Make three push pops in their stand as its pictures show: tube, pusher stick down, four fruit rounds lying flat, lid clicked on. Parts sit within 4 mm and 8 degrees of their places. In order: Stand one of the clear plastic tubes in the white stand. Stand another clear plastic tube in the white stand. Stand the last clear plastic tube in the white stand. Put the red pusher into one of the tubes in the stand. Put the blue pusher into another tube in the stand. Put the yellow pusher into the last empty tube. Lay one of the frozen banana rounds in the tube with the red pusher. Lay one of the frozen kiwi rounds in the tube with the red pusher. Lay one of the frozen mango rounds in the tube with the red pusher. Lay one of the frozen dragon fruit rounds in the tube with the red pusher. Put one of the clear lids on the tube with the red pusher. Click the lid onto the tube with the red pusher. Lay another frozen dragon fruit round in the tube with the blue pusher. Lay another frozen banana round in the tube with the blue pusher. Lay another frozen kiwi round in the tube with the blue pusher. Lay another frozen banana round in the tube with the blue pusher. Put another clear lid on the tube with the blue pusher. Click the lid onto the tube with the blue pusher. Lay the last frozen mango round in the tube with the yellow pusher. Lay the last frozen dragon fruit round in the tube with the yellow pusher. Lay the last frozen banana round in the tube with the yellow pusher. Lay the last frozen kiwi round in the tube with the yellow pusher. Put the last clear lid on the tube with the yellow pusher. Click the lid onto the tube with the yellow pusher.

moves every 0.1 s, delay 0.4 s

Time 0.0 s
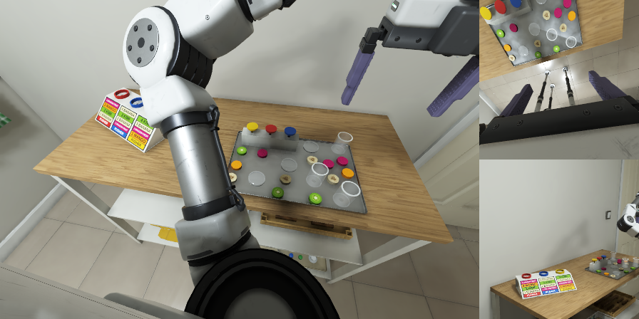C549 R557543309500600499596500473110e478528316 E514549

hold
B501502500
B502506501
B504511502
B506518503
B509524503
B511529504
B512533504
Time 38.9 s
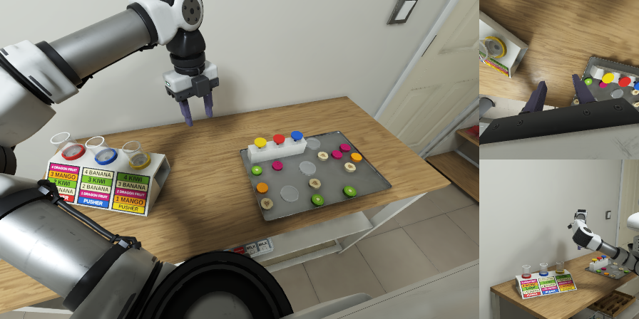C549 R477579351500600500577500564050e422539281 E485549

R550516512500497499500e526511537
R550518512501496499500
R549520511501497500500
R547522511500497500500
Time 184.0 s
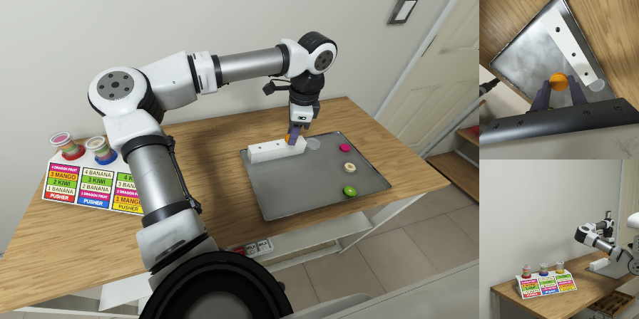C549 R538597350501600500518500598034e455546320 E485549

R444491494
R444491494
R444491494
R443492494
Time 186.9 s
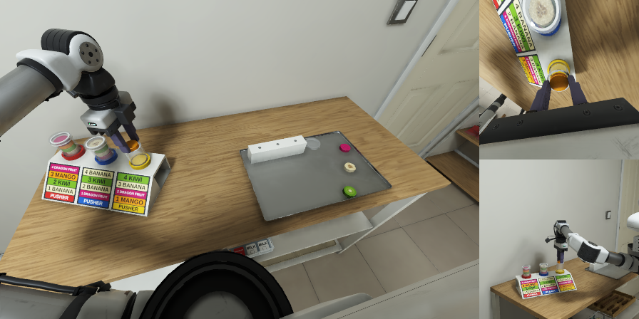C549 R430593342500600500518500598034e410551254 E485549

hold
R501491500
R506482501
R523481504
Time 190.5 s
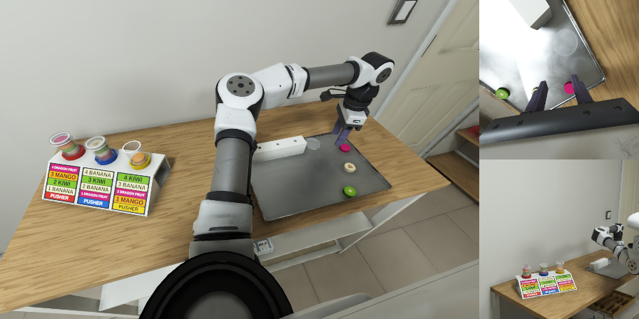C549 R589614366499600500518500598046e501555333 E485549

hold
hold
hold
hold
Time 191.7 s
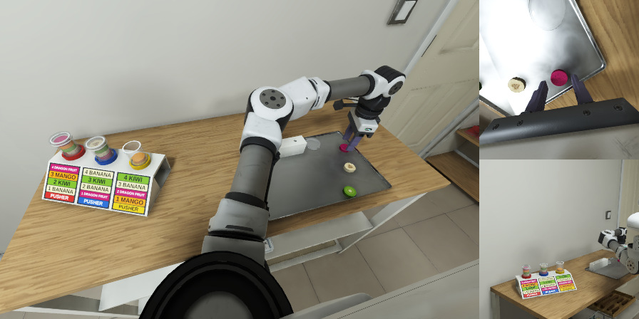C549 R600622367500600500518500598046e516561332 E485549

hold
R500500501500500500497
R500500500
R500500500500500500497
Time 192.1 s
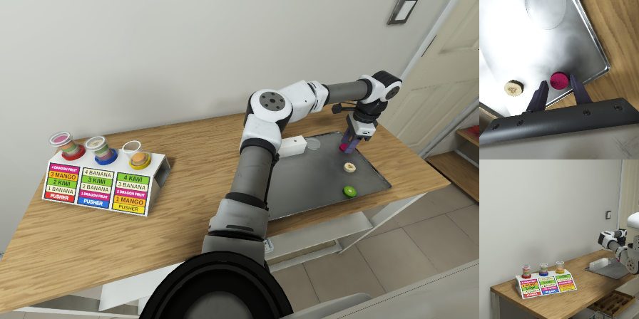C549 R600626367500600500518500598043e516563333 E485549

hold
R500500500500500500497
hold
R500500500500500500497
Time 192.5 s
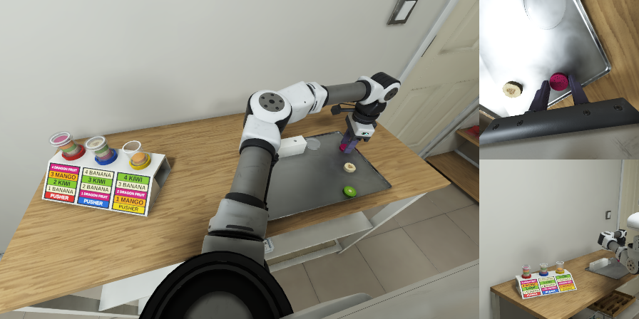C549 R600627368500600500518500598037e516564333 E485549

R499499500
R494492499
R486485497
R473479495
R461477493
R454478492
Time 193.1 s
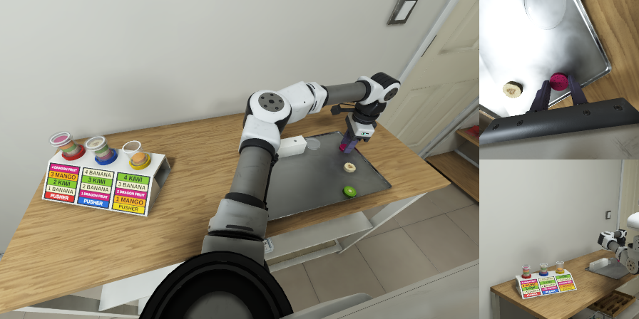C549 R600627367500600500518500598035e515563333 E485549

R450480491
R449482491499500501500
R448483491
R448483490
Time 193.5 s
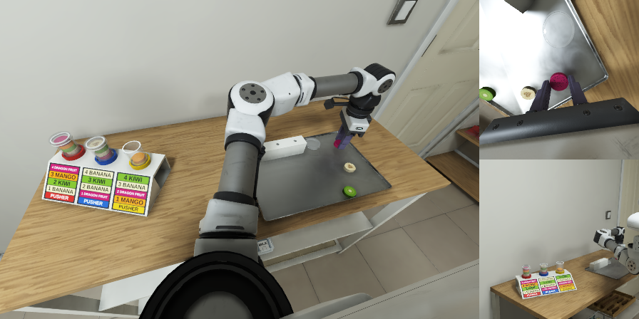C549 R592620366500600500518499598035e504558334 E485549

R447484490
R447485490
R447486491
R447486490
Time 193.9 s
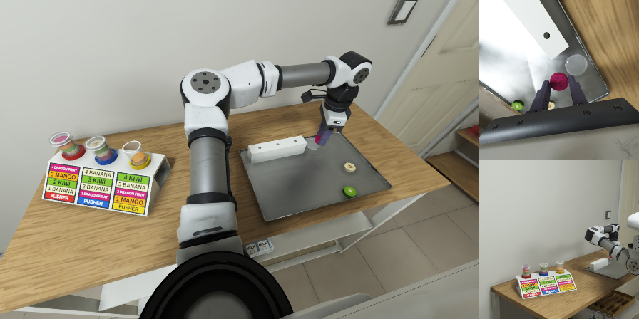C549 R571612363500600500518500598035e483551331 E485549

R447487490e456508479
R447487491e457512478
R447488491e460506474
R447487491e462500470
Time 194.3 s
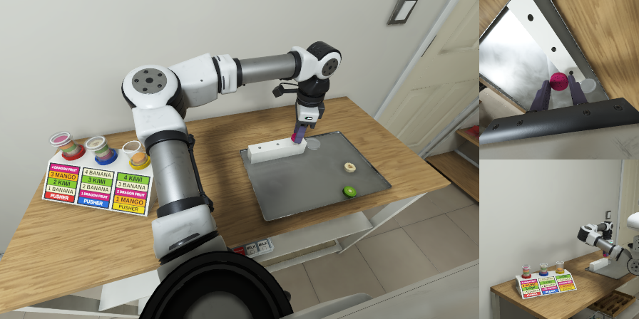C549 R547604359500600500518500598035e462547324 E485549

R447488490
R447489490
R447490490e470495462
R447489491e473494461
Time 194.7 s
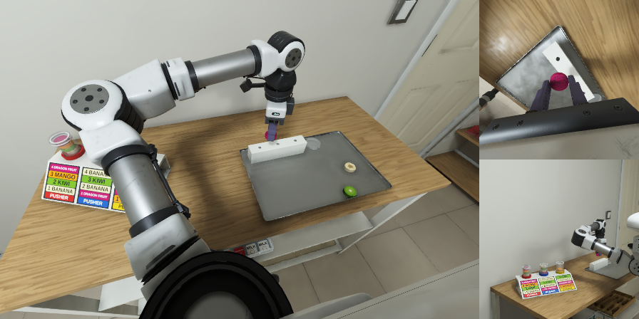C549 R524599356501600500518500598035e443549314 E485549

R446490490
R446491490
R446491491
R447491491
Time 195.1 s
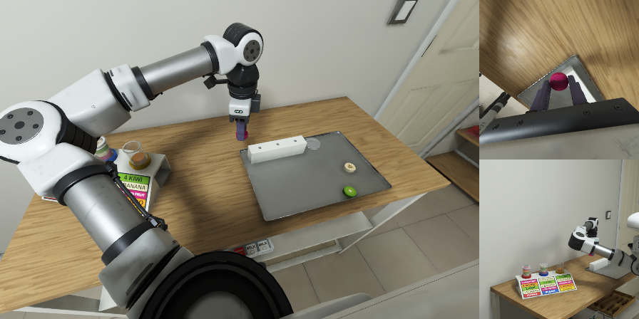C549 R502594353501600500518500598035e429549300 E485549

R447492490
R446493490e488500465
R446493490499500501500e491497466
R446494490e494492466
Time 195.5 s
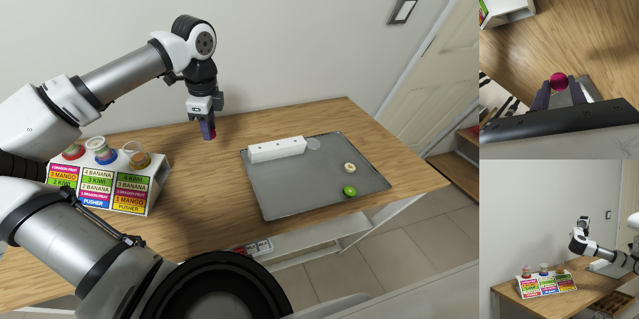C549 R479590349501600500518500598035e418550284 E485549

R446496491e496490466
R448499491e497494472
R453503491e496503479
R465508493e495509486
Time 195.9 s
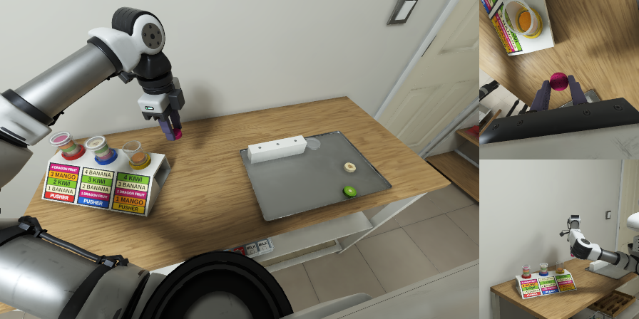C549 R459587346501600500518500598035e412551269 E485549

R478510496
R491507499
hold
R500500500
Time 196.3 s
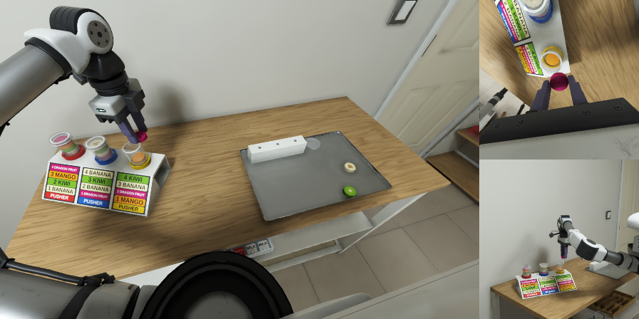C549 R435586343501600500518500598035e410550258 E485549

hold
R500501500
R500505500
R500508500
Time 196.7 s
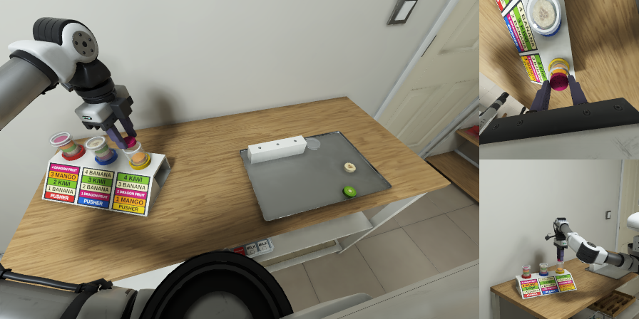C549 R429589342500600500518500598035e409552256 E485549

R500509500
R500509500500500500511
hold
hold
hold
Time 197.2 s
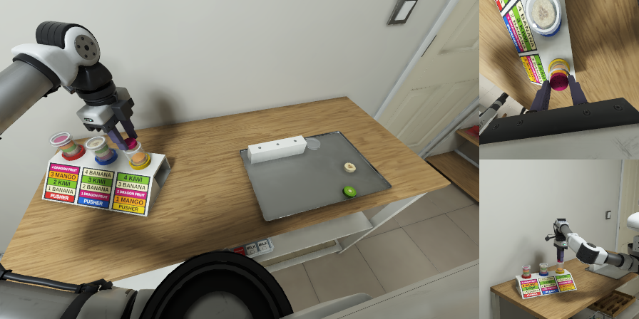C549 R429591342500600500518500598035e409553256 E485549

hold
hold
hold
hold
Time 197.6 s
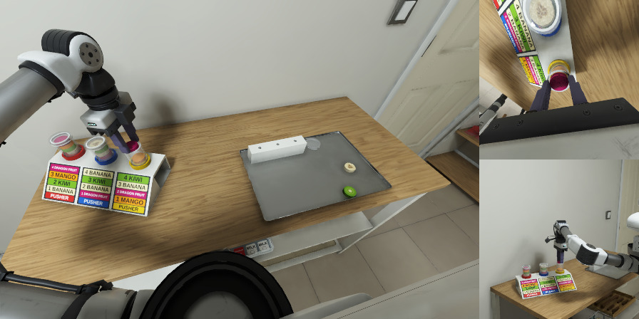C549 R429593342500600500518500598038e409554255 E485549

hold
R502490500
R507481500
R524481501
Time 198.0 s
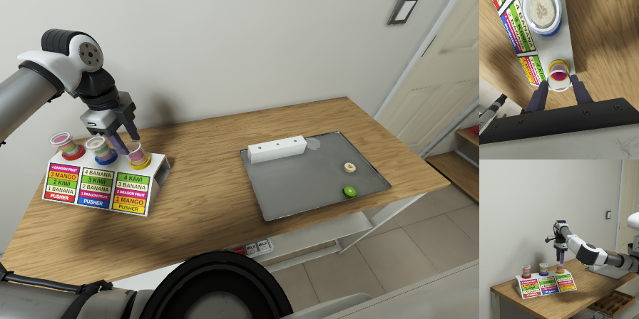C549 R429593342500600500518500598046e409554255 E485549

R542488502
R554495503
R557499503
R558503503
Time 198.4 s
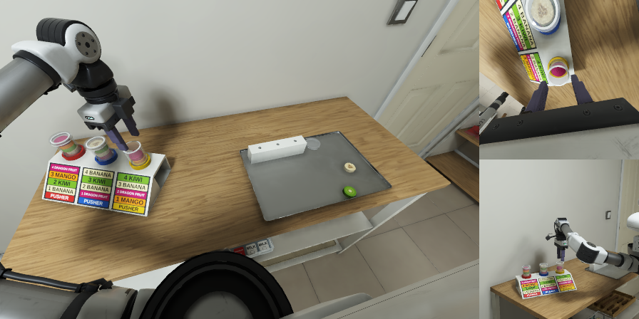C549 R430589342500600500518500598046e409552256 E485549

R557505503
R557506503
R557507503
R557508503
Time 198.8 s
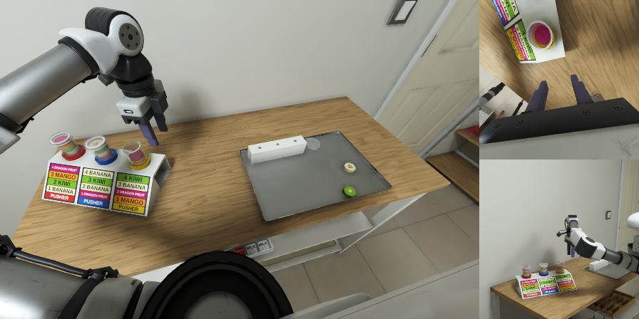C549 R450586342500600500518500598046e412548262 E485549

R557508503e514503538
R557509503501500499500e517506541
R557510503
R556510502e525503542
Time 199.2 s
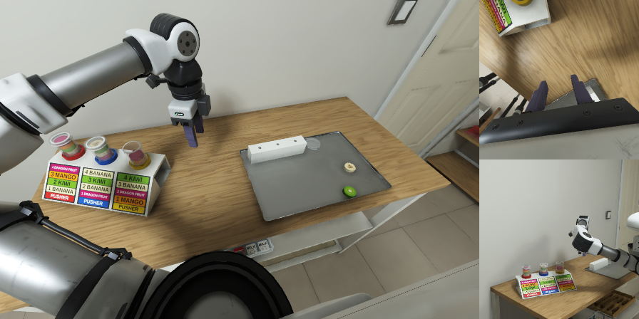C549 R477589343500600499518501598046e417544274 E485549

R557510502e528510546
R556511503e532507543
R556511503
R556511503
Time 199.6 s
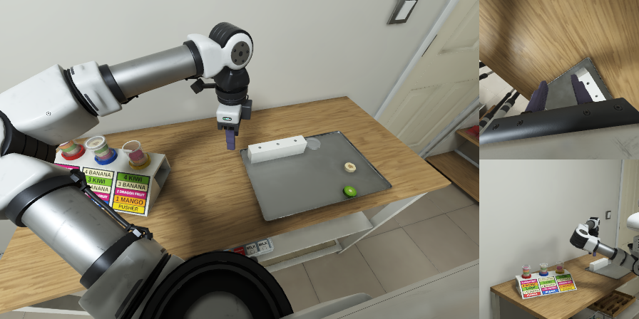C549 R501592343500600500518500598046e425543290 E485549

R556512503e541514540
R556513503e542518538
R556514503
R555513502
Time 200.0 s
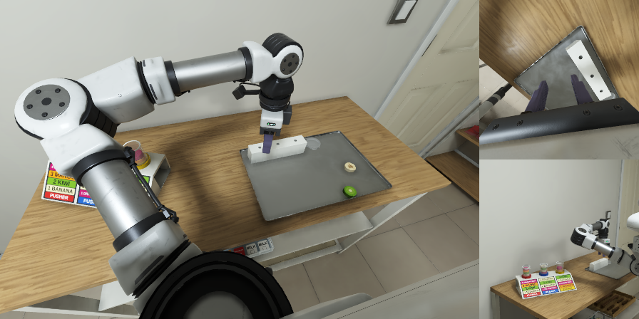C549 R525597343500600500518500598046e438545308 E485549

R556514502
R555515503
R555516503
R555517503
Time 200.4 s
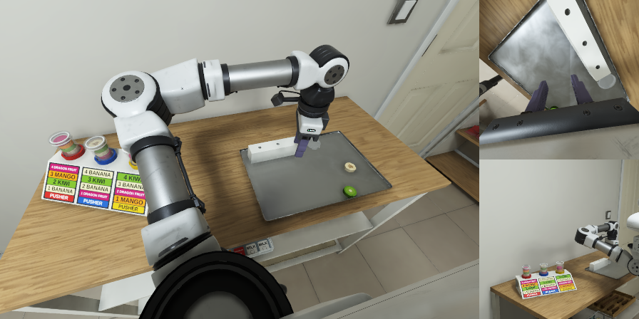C549 R548603344499600500518501598046e457549323 E485549

R554519503
R550521503
R545522502
R533521502
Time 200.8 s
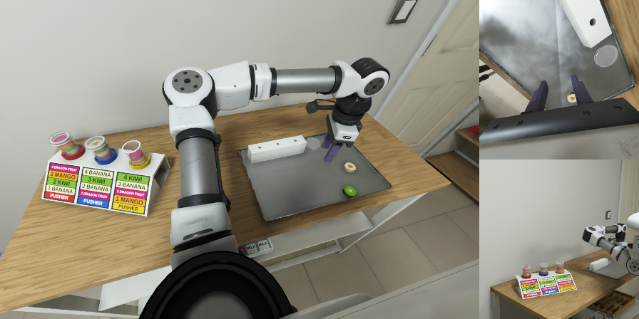C549 R571609344499600500518501598046e479551331 E485549

R519518502
R507511501
hold
R500500500
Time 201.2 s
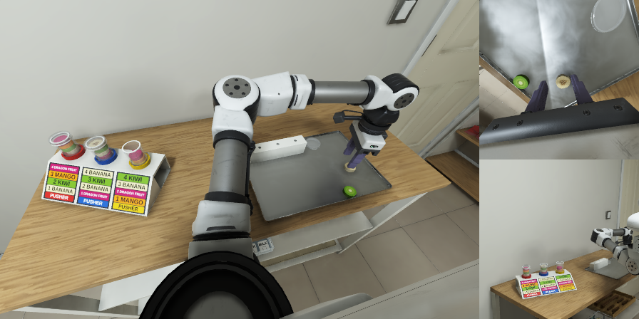C549 R592618344499600500518501598046e500556334 E485549

hold
R500501501500500499497
R500505500
R500509500
R500511500
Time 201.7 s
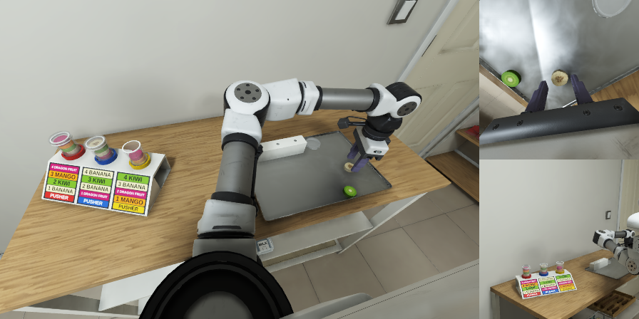C549 R595622344499600500518500598046e505559334 E485549

R500510500500500500497
hold
R500501500500500500497
hold
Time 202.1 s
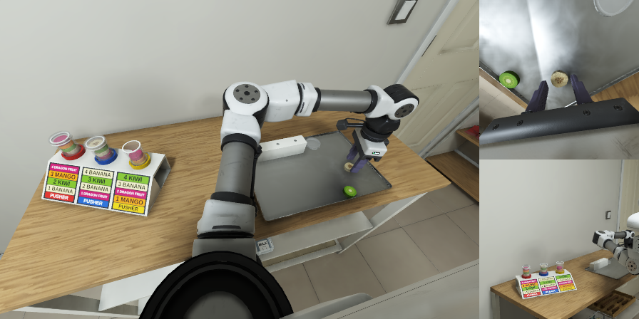C549 R595623344500600500518500598045e504560334 E485549

R500500500500500500497
hold
R500500500500500500497
hold
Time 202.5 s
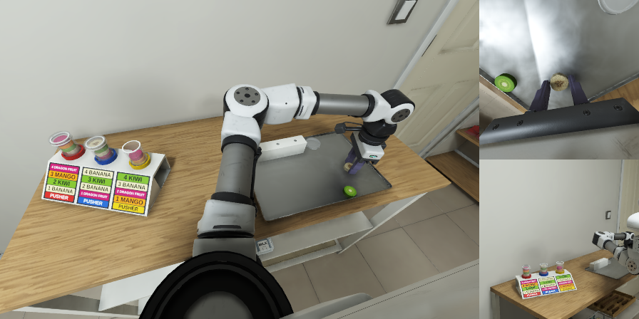C549 R595626344500600500518500598037e504561334 E485549

R500500500500500500497
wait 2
R493492500
R485484499
R472478499
R460477498
R451477498
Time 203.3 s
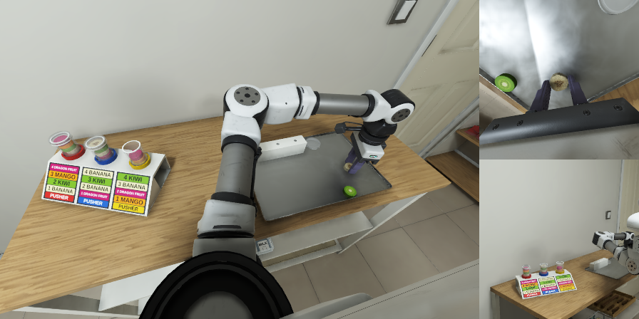C549 R595626344500600500518500598035e504561334 E485549

R448479497
R446481498
R446482498
R446483498
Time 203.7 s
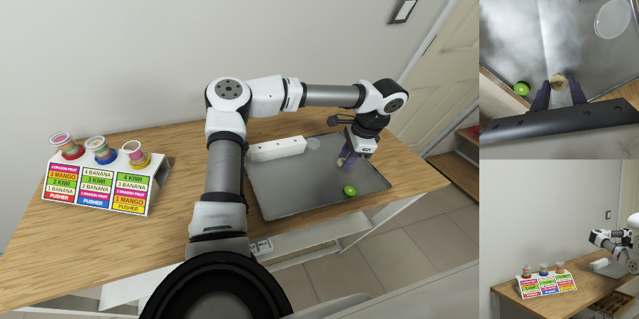C549 R584618344501600500518500598035e493556334 E485549

R445483497
R445484497
R445485497
R445486498
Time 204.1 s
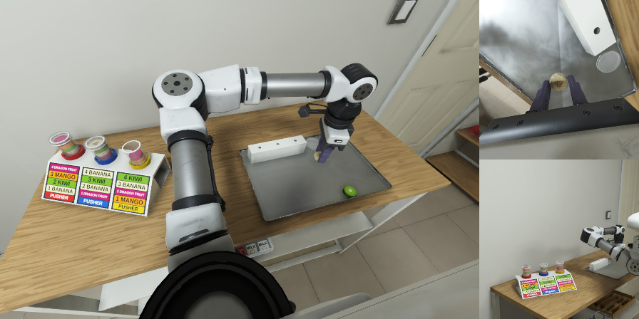C549 R562610344501600500518500598035e471551329 E485549

R445487497500500501500
R445487497
R445487498499500501500e464506468
R445487498
